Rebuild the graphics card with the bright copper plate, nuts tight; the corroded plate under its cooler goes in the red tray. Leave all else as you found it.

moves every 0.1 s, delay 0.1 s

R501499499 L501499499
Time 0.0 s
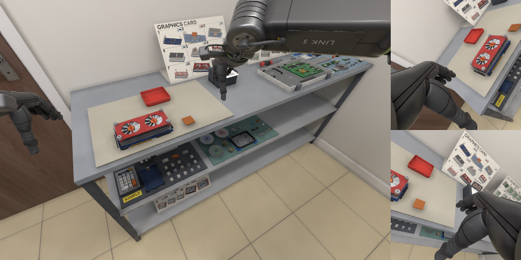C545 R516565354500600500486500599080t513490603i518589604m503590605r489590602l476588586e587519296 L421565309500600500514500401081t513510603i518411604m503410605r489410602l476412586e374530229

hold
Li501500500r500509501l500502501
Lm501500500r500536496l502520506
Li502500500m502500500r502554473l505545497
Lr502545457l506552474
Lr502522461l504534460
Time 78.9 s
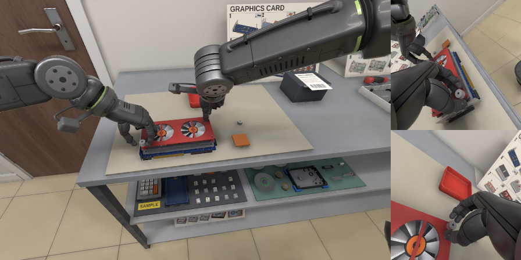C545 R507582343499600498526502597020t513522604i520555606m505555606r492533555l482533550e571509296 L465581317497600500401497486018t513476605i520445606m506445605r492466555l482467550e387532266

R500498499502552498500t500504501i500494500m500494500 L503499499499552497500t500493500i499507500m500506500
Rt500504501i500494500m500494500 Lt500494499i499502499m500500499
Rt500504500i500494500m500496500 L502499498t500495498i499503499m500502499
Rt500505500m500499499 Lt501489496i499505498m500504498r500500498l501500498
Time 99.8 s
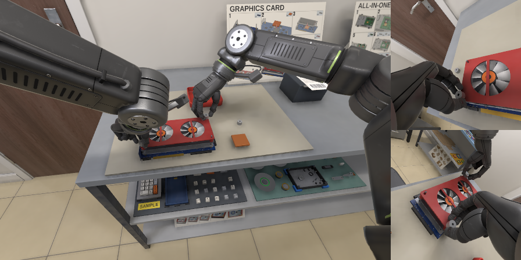C545 R507582343501600500407501463013t515525605i520551605m505552606r492535548l482534544e581539306 L465581317500600500570500428015t512474604i520447605m506447605r492466549l481466544e429495268

R499498498500570501500t499497500l500499503 L500499497500570500500e417538488
R499498498501572502500i499502500m500501500l500500502 L499499498501572499500t500501500i500499500m500498500r500500502l500500501
R498498498501571502500t499501499m500500499r500500502l501499503 L498499499501572499500t500501501r500500503l500500503e424554485
R499498497501570502500e486451483 L498499499501572499500i500498501
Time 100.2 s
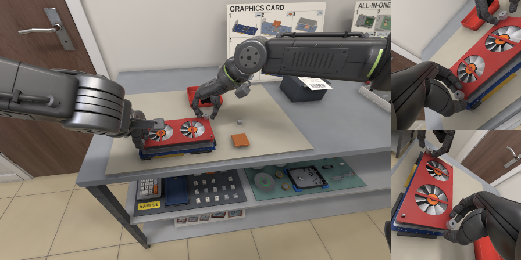C545 R507582343503600500408503538023t514521605i520558605m506557606r492534551l481533547e591529298 L466581317500600498501498400020t513477604i520445605m506444605r492466549l481466544e407503264

R499498497501570502500r500500502l501499502e478466494 L498499500502571499500l501502503e450554490
R500498499502571502500r500500502 L499499500502571498500r500500502l501501503e460564500
R500497501503572501500l500500501 L499499501502571498500
R499498502503573500500r500500502e442473508 L498499501501572497500r500500502
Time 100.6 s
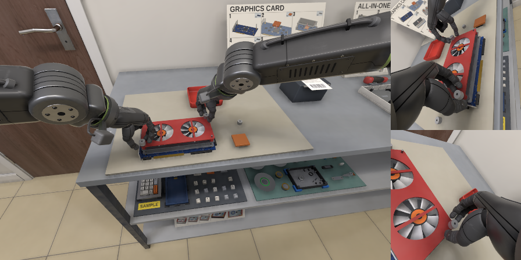C545 R507582343501600497461503592022t513522604i520557605m506557605r492533554l482532549e585516295 L466581316498600498429497429022t512478604i520443606m506443605r492466552l482468548e389520261

R499498501502574499500i500498500m500499500e430471505 L499499500500573497500t500498500i500503500m500502500r500500503l500500501
R500498500502575499500t500504500i500495500m500495500l500500501e419469499 L501498500499575497500t500495500i500506500m500505500l500500501
R501498499502574498500e419476496 L502498499499574497500i500506500
R501497499502556498500i500495500m500495500e437485495 L503498499499557497500t500495500i500507500m500505500
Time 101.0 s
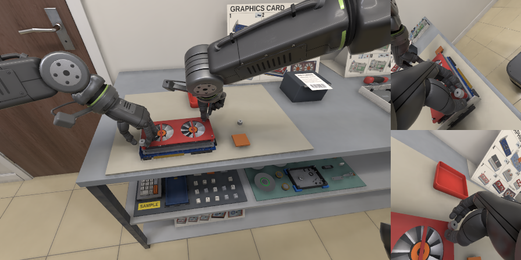C545 R507582343499600498541502591018t513524604i520554605m506555605r492533555l482532550e566507296 L465582317497600500400497502016t513475604i520447606m506446605r492466555l482467550e388535268

R500498498502533498500t500503500i500495500m500495500 L502499498499534497500t500496500i499502499m499500500
R500498498t500503500i500495500m500495500 L502499498t500496500m500499500
Ri500494500m499500500 Lt500499499i499504499m500502499
R500499499500501500500t499503500i500499499 L501499499500500500500t501493497i499507498m500505498r500500499l500500499
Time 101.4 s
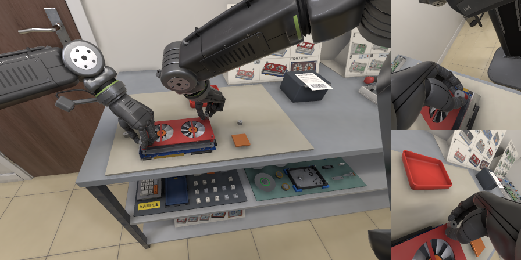C545 R507581343500600500572500569011t513527604i520550606m506551606r492533555l482532550e551503295 L465581317500600500409500541011t513472605i520449605m505447605r492466556l482467550e394539276

R501499499500498500500t500502499i500497498m499496498 L501499499500498500500t501487495i499509497m499508497r500500497l501500498
R501499499500487500500t500507498i499495498m500493498r500500498l500501498 L501499499500486500500t502485494i499509497
R501499499500471500500m500493498l501500498 L501499499500471500500t501485495l501500498
R501499499500455500500t501509497i499494498r500500497e537498496 L501499499500455501500m500506498r500500498l501500498
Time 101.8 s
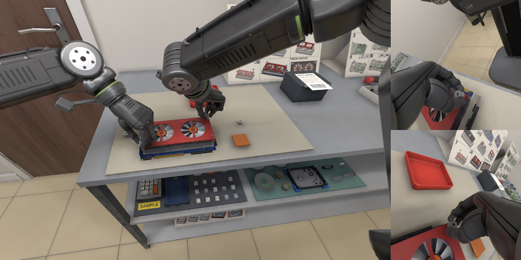C545 R507581343500600500567500574008t513528604i520548605m505550606r492534555l482533549e551503294 L466581317500600500406500534007t513471604i520452605m505450605r492466553l483467548e393539275

R500499498500443500500t501510497m500494497l501500498e556510500 L501499499500443500500r500500498
R500499498500436501500t501511496i499495498r500500498e571528506 L501499499500436500500r500500498l500500498
R500499498500432501500t500512496i498494498m500493497r500500498l500500498e578541507 L501499500501433499500
R501499499500431501500t500512496m500492497r500500498l500500498 L501499499501432499500t502487495m500507497r500500498l500500498
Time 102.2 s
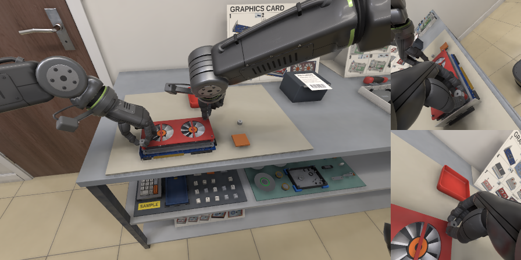C545 R507581343500600499511501599007t514529604i520547605m505550605r492533552l483533547e566505295 L465582317498600499404498472007t512470604i521452605m505449605r492466551l483467546e387535267

R501499499501431501500m500491496r500500498 L500499499501432498500
R501499500501431501500r500500498l500500498 L500498499501432498500
R501499500501431502500r500500498 L500498499501431499500i497508497r500499498l500499499
R501499500501432502500 L500498500502430499500
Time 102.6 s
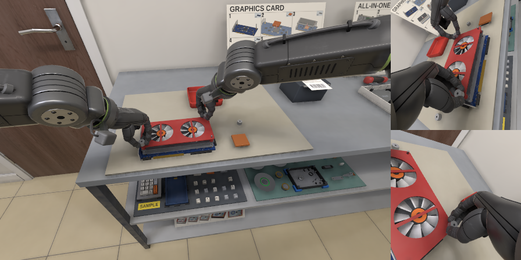C545 R507581343502600498438502579007t513529604i520547605m506550606r492533550l482533545e586518295 L465582316499600498450498413006t512470604i521452605m505450605r492466549l483467544e388523261

R501499501501432502500 L500499500502430500500e549465526
R501499501500431502500m499492497r499501499l500501499 L500499500502430500500t503488496i498510496r499499499l500499499e566453522
R500499500499431503500 L500499500501431501500e584443513
R500499500499434503500e470526525 L499499500501434501500e589446504
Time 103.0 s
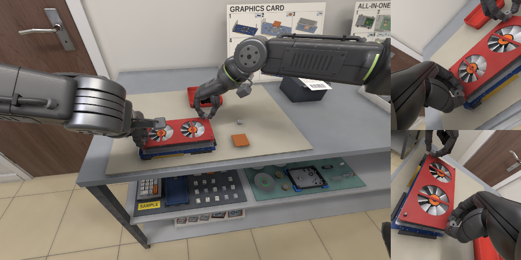C545 R507581343503600500401503515007t515528604i520548605m505549605r492534548l482533544e591532300 L466582317501600498525498403007t512470604i521452605m505450605r492465548l482466543e402511268

R499499499499439503500t498511496m500495497 L499498499502440502500t503489497i497508498m500505498r500499499l500499500e580461502
R499499499499456502500t499504499i499497499m500498499 L499498499502456501500t501495499i499503499m500502499
Rt500499500i500499500m501500500 Lt500500499i500499500m500499500r500501500l500501500
Rt500498500i500501500m500501500 Lt500500499i500499499m500498500r500501501l500501500
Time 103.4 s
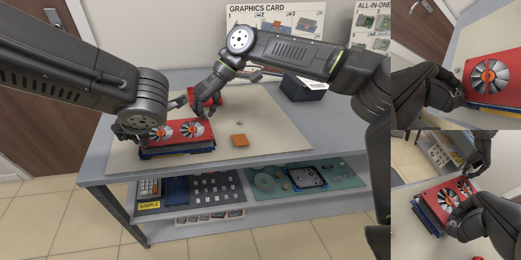C545 R507581343500600501411500455008t515529604i520549606m505550605r491534548l482534543e582539306 L465581317501600500576499435008t512471604i521452606m505450605r491464547l482465543e427497269

Rt499498500i500501500m500502500 Lt500501499i500498500m500498500
Rt499497500i500502500m500502500 Lt500501500i500497500m500497500
Rt499495500i500505500m500505500r500500501l500500501 Lt500504500i500495500m500495500l501500501
Rt499495500i500507499m500505499r500499502 Lt501505500i499493500m500496500r500500503l501501503
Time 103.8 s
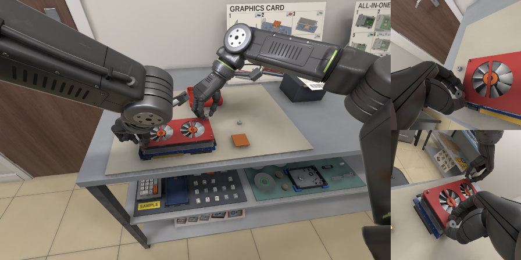C545 R507581343500600500413500451013t515526604i520551606m505552606r491534548l482534543e580540307 L465581317500600500579500439013t512473604i521449605m505447605r492465548l482466543e429496269

Rt498497500i500505499r500500505l500499504 Li499495500r500501503
Rm500502500r500500504l500499503 Lt501502500l500501505
R500499499500508500500r500500503 L499500499500509500500t500501501r500502503
R500499499500529500500r500500502l500500501 L499500499500530500500e478500491
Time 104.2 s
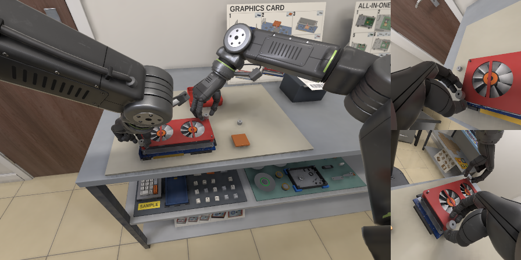C545 R507581343500600500413500451022t514522604i520557605m505556605r491534552l482533547e580540307 L465581317500600500579500439022t513478604i520443605m505444605r492466551l482467546e429496269

R500500499500550500500r500500502l501500501 L499499499500551500500r500501502
R500499498500565500500l501500501e533474474 L500499498500565500500r500500502l501500501e434521486
R499498498500571501500r500500502l500500501 L500499497500571500500e420538486
R498498498501572502500l500500502 L499500498501572500500e420549485
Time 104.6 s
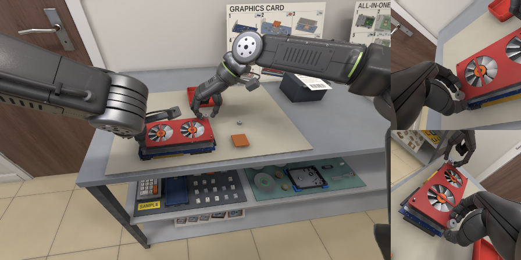C545 R507582343502600500400502503022t513522604i520557605m505556605r492534554l482533548e588536303 L465581317500600499536499407022t513478605i520443605m505444605r492467554l482467549e418498266

R498498498501571502500 L498500499501572499500r500499501
R499498497501570502500e485456486 L498499499501571499500e440554485
R500498498501570502500e477470497 L499498500502571498500e451559493
R500498500502571501500 L499498501502571498500
